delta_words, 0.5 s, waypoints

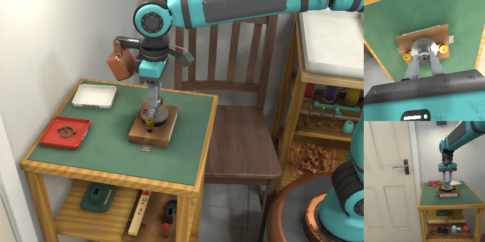R -49 585 855, 1 100 0, -18 0 -98, 26. Camera 1523, 2 61 79, 100 -3 0

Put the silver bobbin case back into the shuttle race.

R left 2 down 12 away 1 tipaway 0 close 26
